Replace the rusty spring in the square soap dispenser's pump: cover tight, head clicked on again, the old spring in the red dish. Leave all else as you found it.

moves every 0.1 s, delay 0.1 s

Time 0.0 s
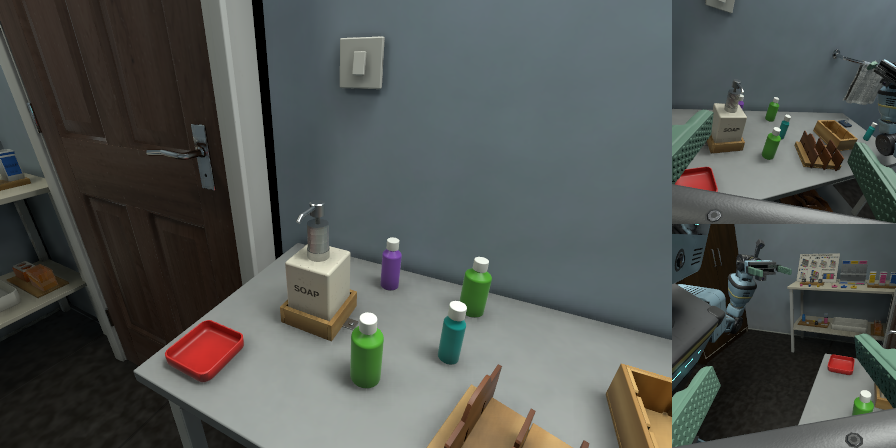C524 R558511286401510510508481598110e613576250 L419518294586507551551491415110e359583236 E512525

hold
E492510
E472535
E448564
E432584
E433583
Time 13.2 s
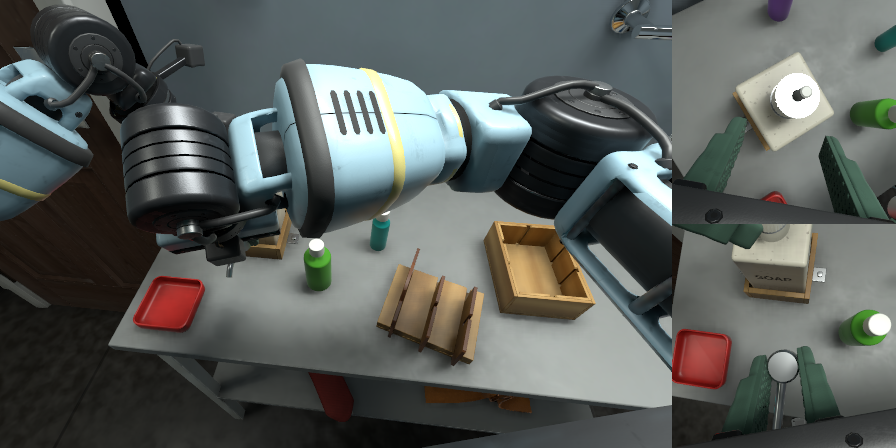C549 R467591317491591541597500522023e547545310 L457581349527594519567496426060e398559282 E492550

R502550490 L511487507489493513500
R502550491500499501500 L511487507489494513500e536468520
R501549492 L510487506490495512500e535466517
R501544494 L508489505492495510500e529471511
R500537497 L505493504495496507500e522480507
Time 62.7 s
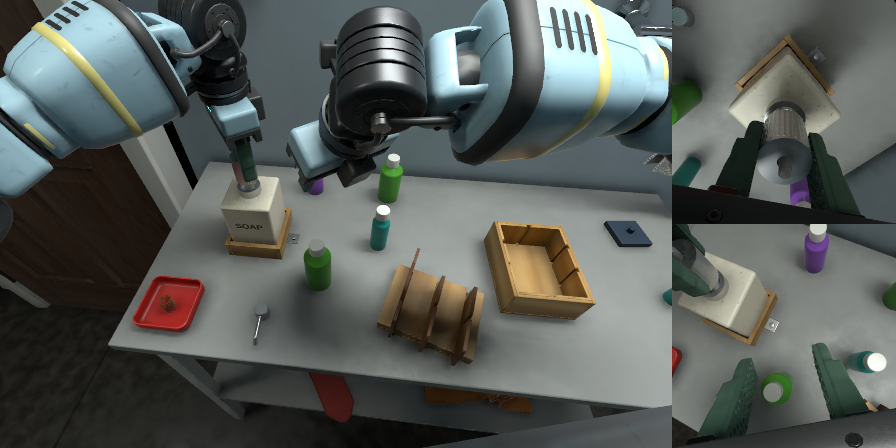C549 R494576339475587543586500551046e584534309 L464587353500600500452500588034e417544292 E492550

L500505500500504500500
L500503500500523500500
L501502500500543500500
L501502500500552500500
L501502500501554500500
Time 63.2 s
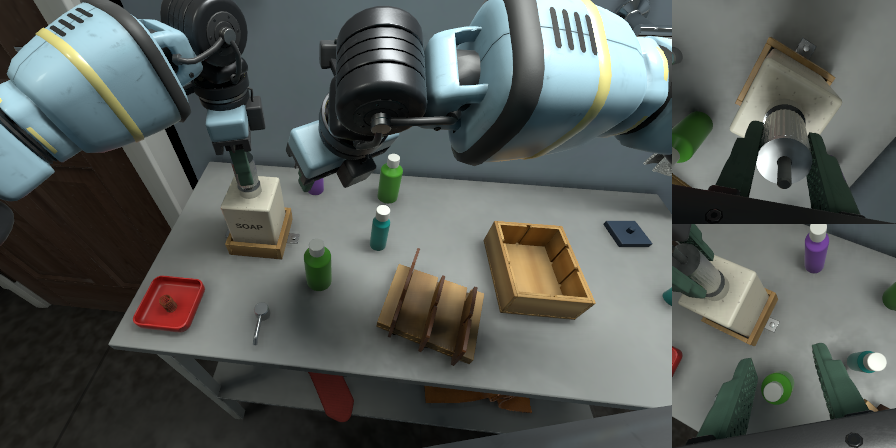C549 R494576339475587543586500551046e584534309 L464588353500600500502500600034e417543292 E492550

R500500501 L501502500501555500500
L501502500501555500500
L501502500501555500500
L501502500501555500500
L501502501501555500500
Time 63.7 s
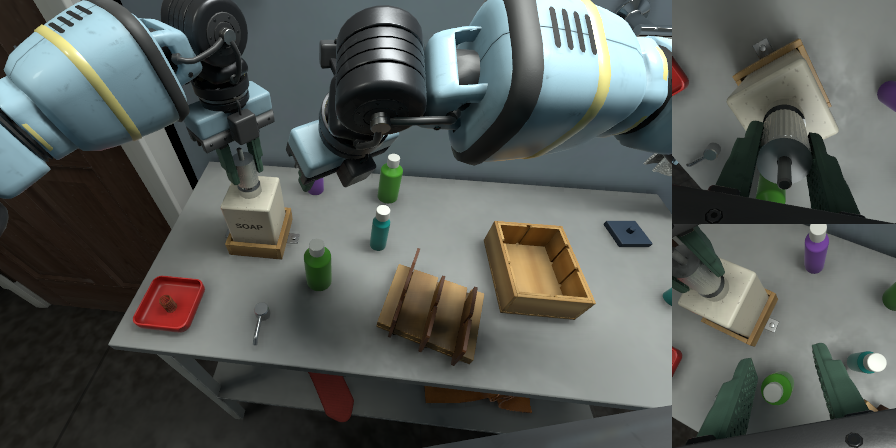C549 R494576339475587543586500551046e584534309 L463588353500600499586500550034e417542292 E492550

L501502501501556500500
L501502501501556500500
L501502500501555500500
L501502500501555499500
L501502500501555499500
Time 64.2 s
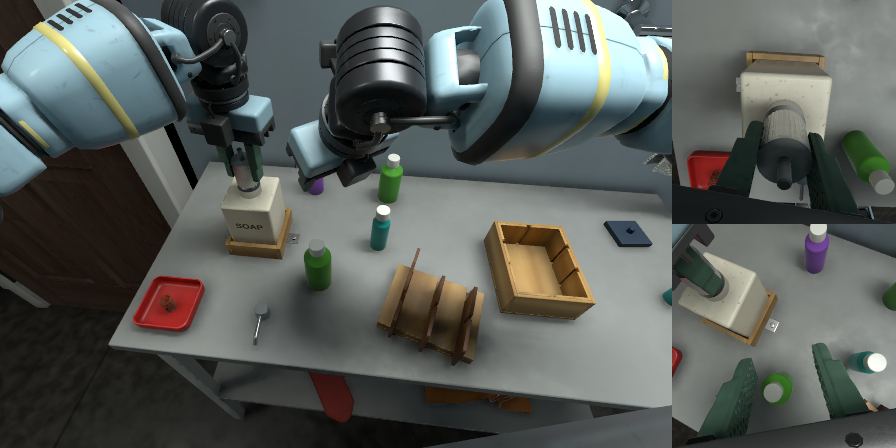C549 R494576339475587543586500551046e584534309 L463588353500600499588500452034e416541292 E492550

L502502500501555500500
L502502500501555500500
L501502500500555499500
L501502500500555500500
L501502500501555500500
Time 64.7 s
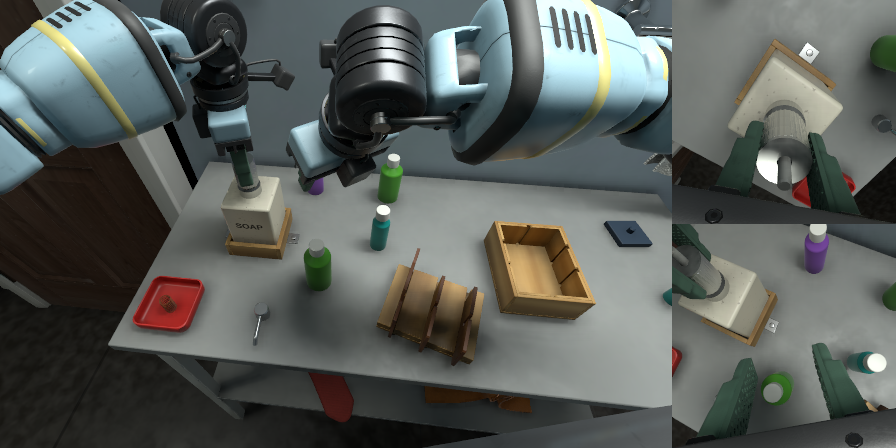C549 R494576339475587543586500551046e584534309 L463588353500600500495500400034e416541292 E492550

L501502500500555499500
L501502500500556500500
L501502500501556500500
L501502500500555499500
L501502500500555499500
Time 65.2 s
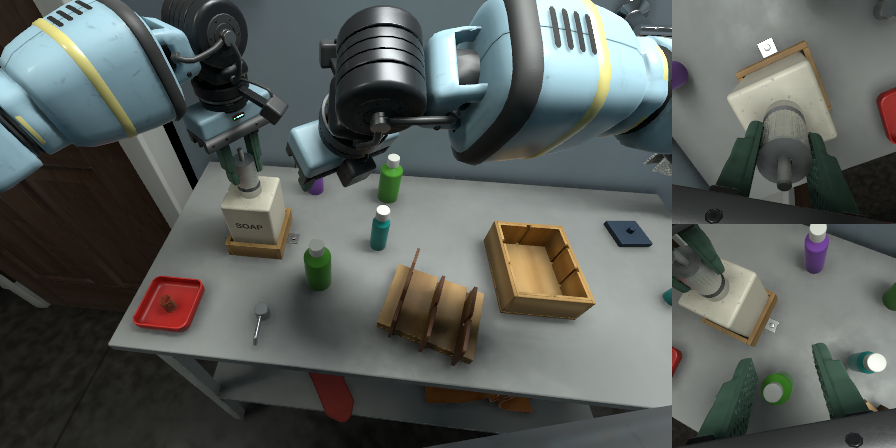C549 R494576339475587543586500551046e584534309 L463588353500600500417500444034e416540292 E492550

L501502500500555500500
L501502500500555500500
L501502500500555499500
L501502500500551500500
L501502500500532500500
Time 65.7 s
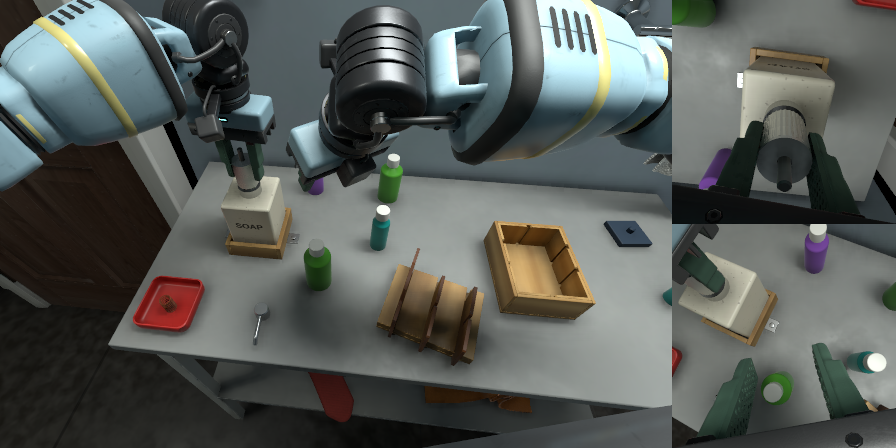C549 R494576339475587543586500551046e584534309 L463588353500600500408500539034e417540292 E492550

L500502500500512499500
hold
hold
L500500500500500500500
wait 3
L500501500500498500510
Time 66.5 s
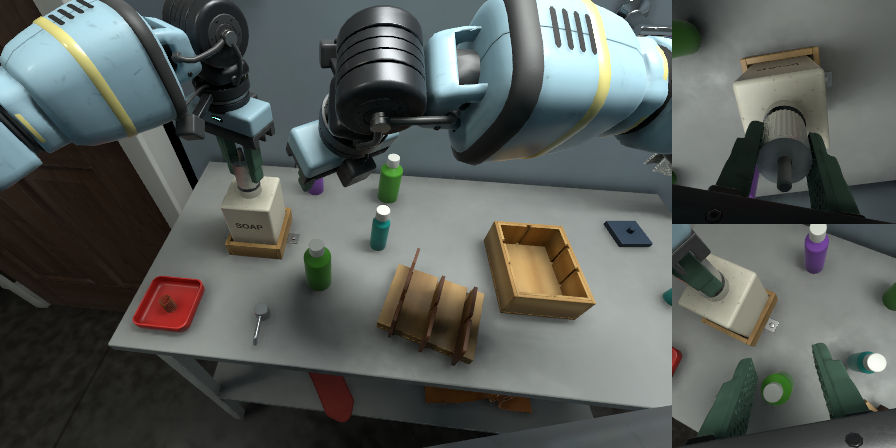C549 R494576339475587543586500551046e584534309 L463588353500600500413500549034e417540292 E492550

L500502500500493500508
L500502499500475500500
L500500499500457499500
L500500500500449499500
L500500500500447500500
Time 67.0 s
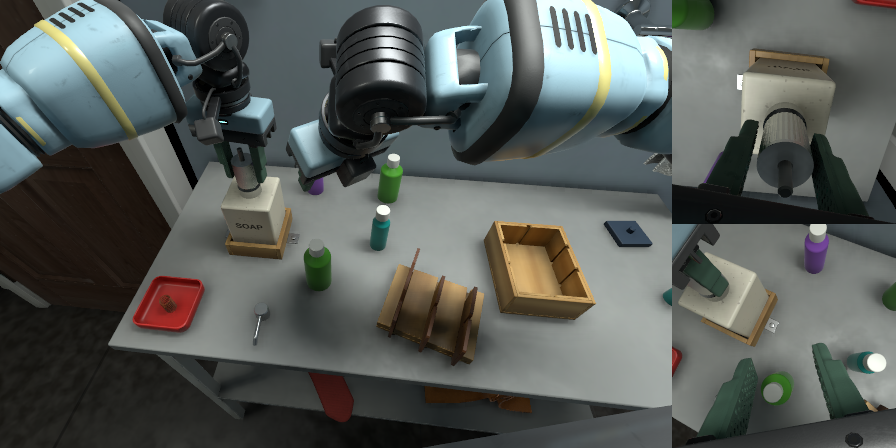C549 R494576339475587543586500551046e584534309 L463589353500600500400500505042e416540292 E492550

L501500500500446500500
L500500500500446500500
L500500500499446500500
L500500500500446500500
L500501500500447500500
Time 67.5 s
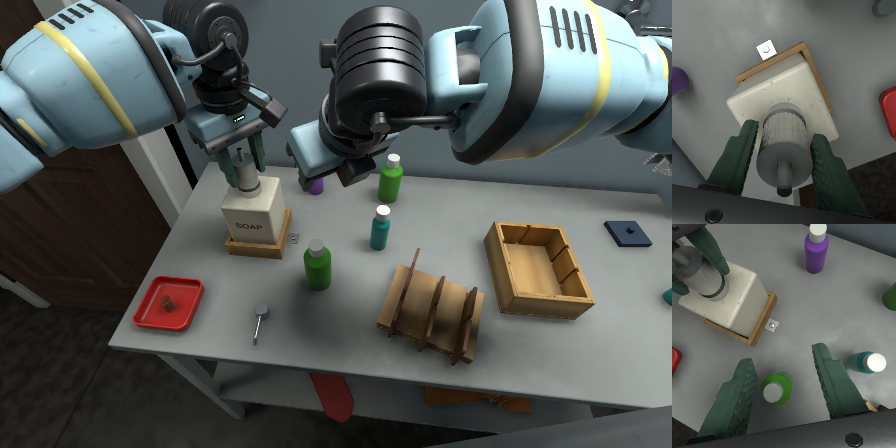C549 R494576339475587543586500551046e584534309 L464589353500600500443500418042e417541292 E492550

L499501500500447499500
L500500500500446499500
L500500500500446500500
L500500500500447500500
L500500500500447500500
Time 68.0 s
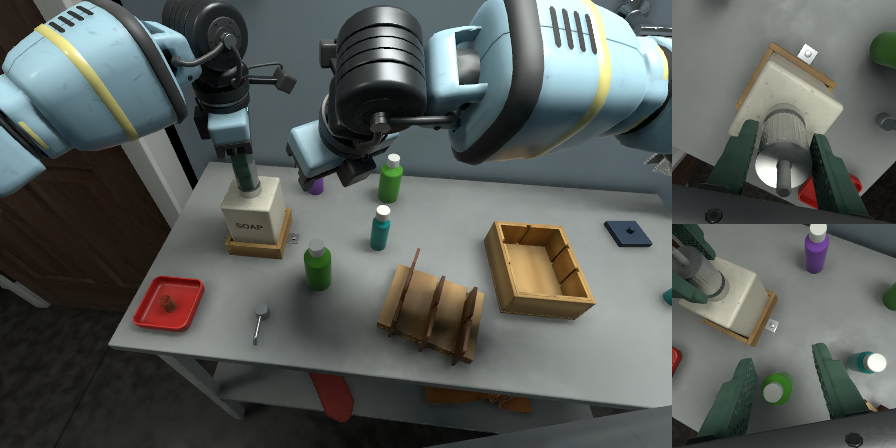C549 R494576339475587543586500551046e584534309 L463589353500600500539500408042e416542292 E492550

L500500500500446500500
L500500500500446500500
L500500500500447500500
L500500500500447499500
L500500500500446499500
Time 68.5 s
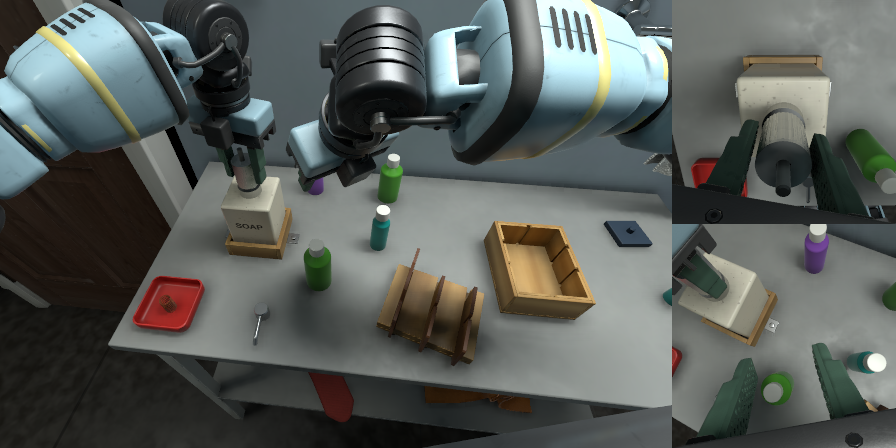C549 R494576339475587543586500551046e584534309 L463589353500600500600500494042e416543292 E492550

L500500500499446500500
L500500500499447500500
L500500500500447500500
L500500499500446500500
L500500500500446500500
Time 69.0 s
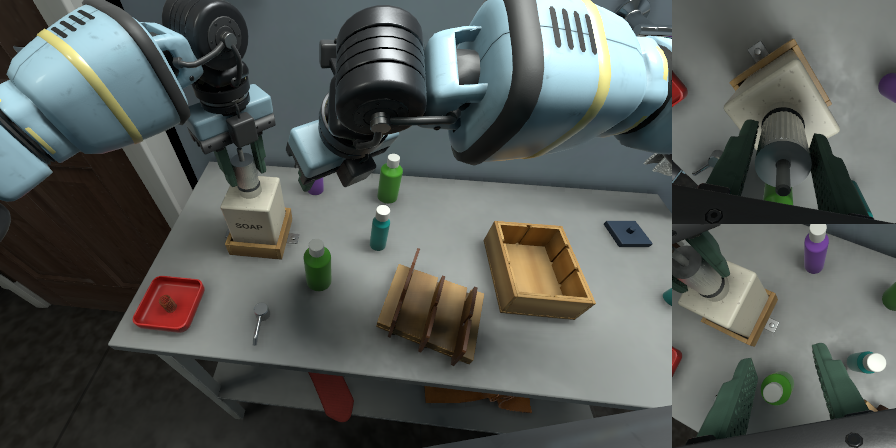C549 R494576339475587543586500551046e584534309 L463589353500600500566500575042e417544292 E492550

L500500500500447500500
L500500500500447500500
L500500500500446500500
L500500500500449499460
L500500500499467499460
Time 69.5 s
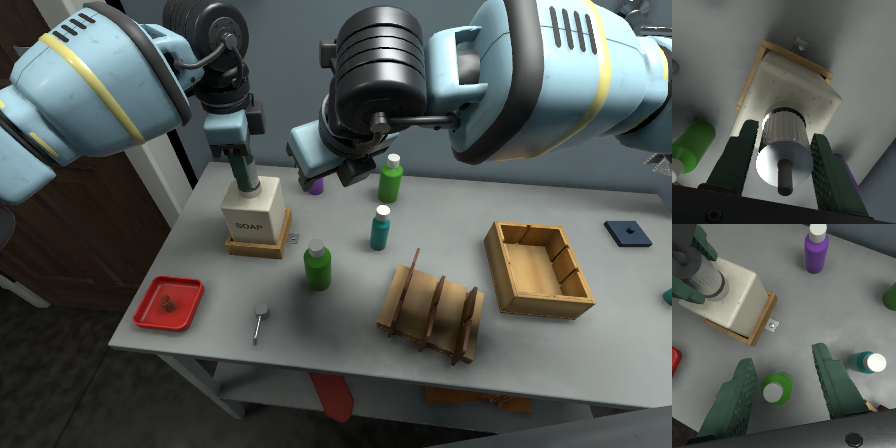C549 R494576339475587543586500551046e584534309 L464589353500600500472500596040e417545292 E492550

L500501500499489500466
L500501499500518500500
L500501499500543500500
L500501499500553501500
L500501500500555500500
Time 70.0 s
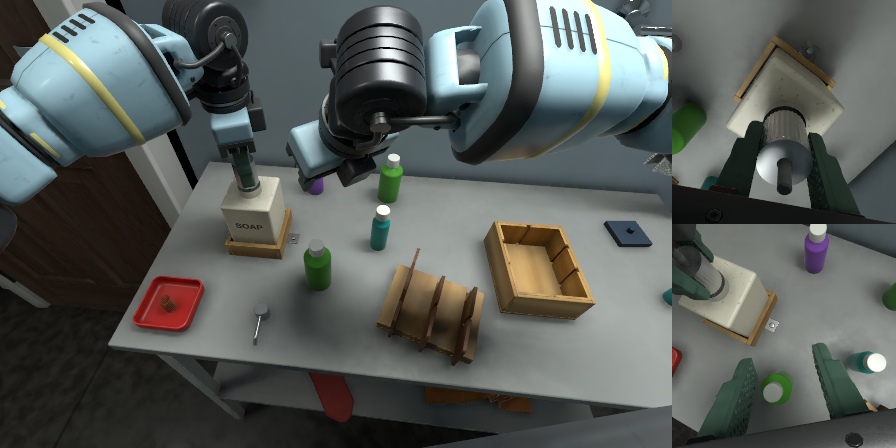C549 R494576339475587543586500551046e584534309 L464589353500600500493500600034e417544292 E492550

L499501500500555500500
L499501500501554501500
L500501500501554500500
L500501500501555500500
L500501501501555500500
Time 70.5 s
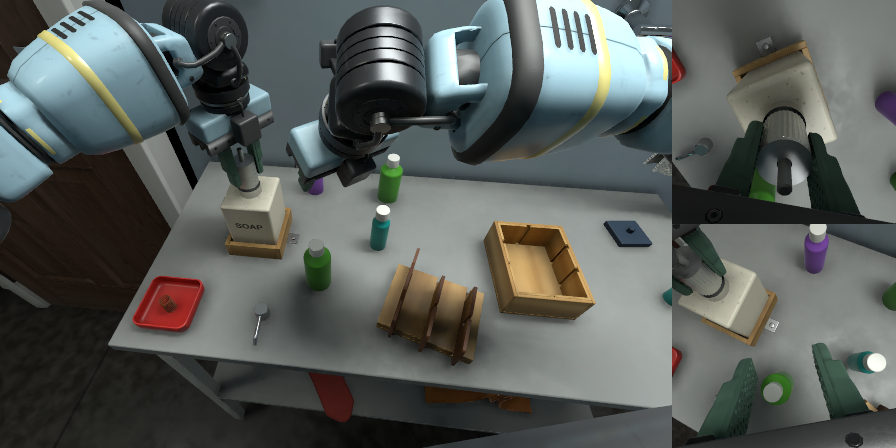C549 R494576339475587543586500551046e584534309 L463589353500600499581500558034e417543292 E492550

L500501501501554500500
L500501501501554500500
L500501501501554500500
L501501501501554500500
L501501501501555500500
